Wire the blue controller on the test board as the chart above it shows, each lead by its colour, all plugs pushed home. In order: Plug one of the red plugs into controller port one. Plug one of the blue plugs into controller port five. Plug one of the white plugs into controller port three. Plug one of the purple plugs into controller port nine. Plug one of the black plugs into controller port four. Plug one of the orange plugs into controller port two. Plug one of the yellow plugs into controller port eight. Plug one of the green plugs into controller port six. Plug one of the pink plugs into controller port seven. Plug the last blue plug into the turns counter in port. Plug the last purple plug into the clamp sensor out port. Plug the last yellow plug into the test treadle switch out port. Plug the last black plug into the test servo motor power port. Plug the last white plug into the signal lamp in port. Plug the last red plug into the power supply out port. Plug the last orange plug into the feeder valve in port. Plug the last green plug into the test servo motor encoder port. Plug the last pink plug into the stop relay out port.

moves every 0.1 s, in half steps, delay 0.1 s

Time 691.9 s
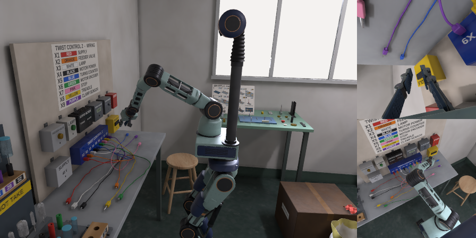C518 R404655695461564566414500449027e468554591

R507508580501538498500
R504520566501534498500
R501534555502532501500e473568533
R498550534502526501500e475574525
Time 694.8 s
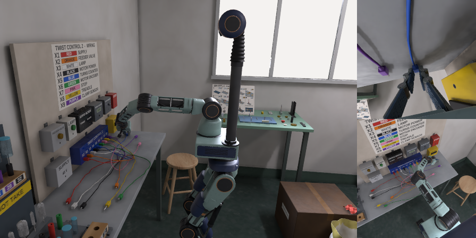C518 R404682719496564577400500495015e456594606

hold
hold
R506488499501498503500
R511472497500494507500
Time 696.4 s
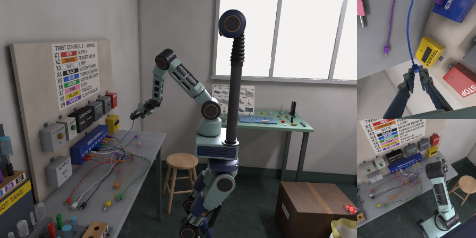C518 R422642700434555550425450457015e483535614

R520444456483474524500
R512454451481474523500
R500466443482472522500
R489480434480472521500
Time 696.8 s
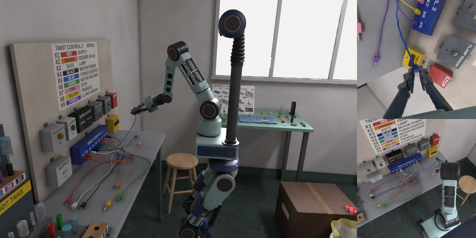C518 R426630689416547529445431452015e499524623

R480488429478474520500e494510522
R478490425478474520500e486514519
R478490425477474519500e485516521
R478490425475474518500
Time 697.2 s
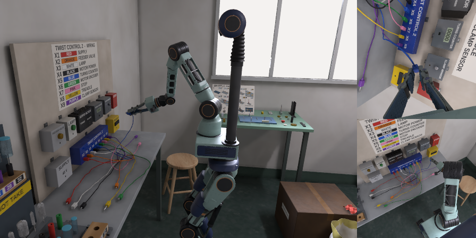C518 R422627672407536505466417456015e500524627

R477490427476474516500
R478490425477472514500
R479490424475474513500
R478490425474474512500
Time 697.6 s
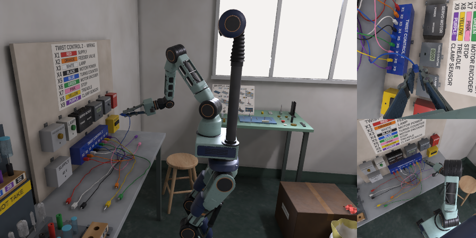C518 R418624655405524481483407467015e497528631

R472492435474474512500
R465494450475476510500
R451498472477478507500
R439502493481482505500e459550521
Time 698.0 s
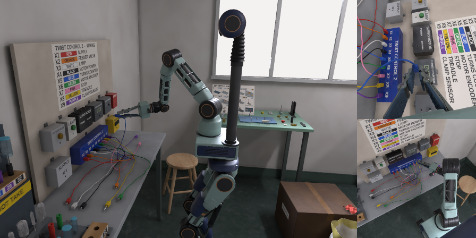C518 R411623642409511460495401484015e491534636

R434504504481484505500e459554521
R437502506483486504500
R454500507486490503500
R469502504492494502500
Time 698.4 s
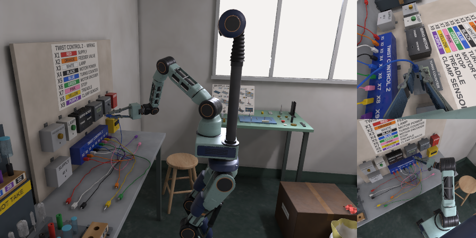C518 R397623643415502447500400497015e483546641

R486502500
hold
hold
hold
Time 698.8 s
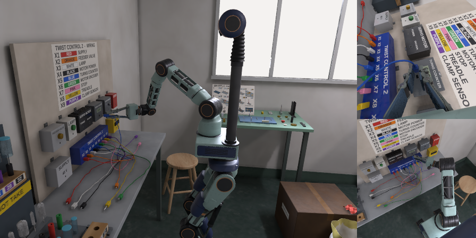C518 R394623643416500446500400500015e481549642

R495504509
R488506516
R484508518
R482506515
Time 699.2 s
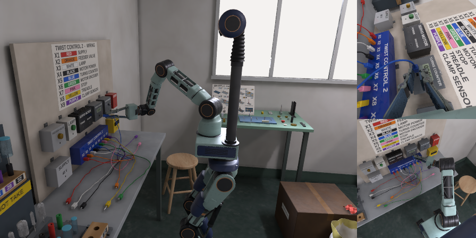C518 R392624645416500446500400500015e480550643

R480504509
R481502505
R477500502
R474498505
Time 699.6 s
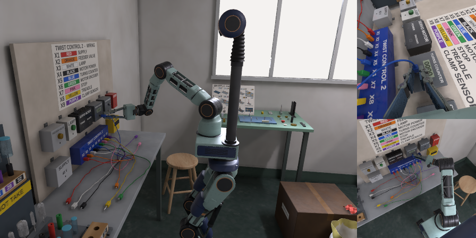C518 R388625647416500446500400500015e479553644

R471500505
R471500505
hold
R479500504
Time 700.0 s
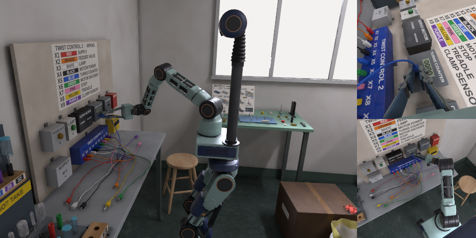C518 R386625647417500444500400500015e478556645

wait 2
R492500502500504500500
R502500501
hold
R502500501
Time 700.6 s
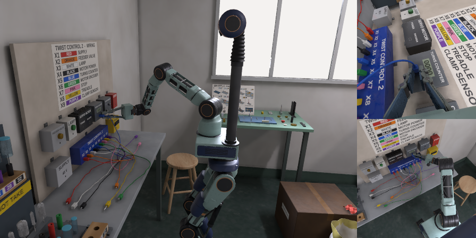C518 R386625647417500444500400500015e478555645

R502500501500500500500
hold
R502500501500500500512
hold
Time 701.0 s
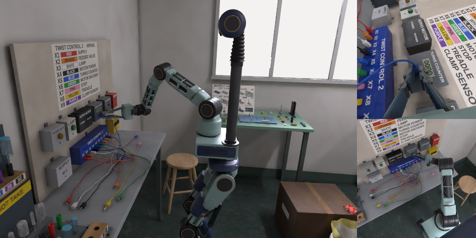C518 R386625647417500445500400500015e478555645

hold
hold
R500500500
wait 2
R510500506
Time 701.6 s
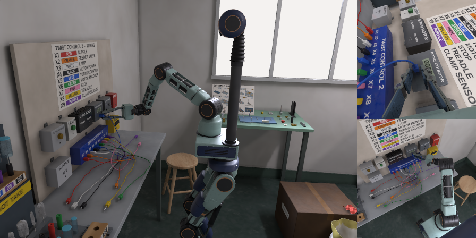C518 R386625647417500445500400500027e478555645

R524498515
R542490524503502499500
R554478526504504500500
R557452519509508501500
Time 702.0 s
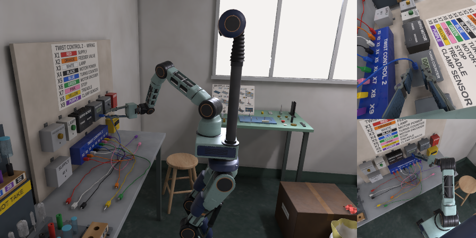C518 R393624651416501446500400498027e480553646

R553434509513512498500e545422462
R550434507518514497500
R544452516521518496500
R537482532524520496500
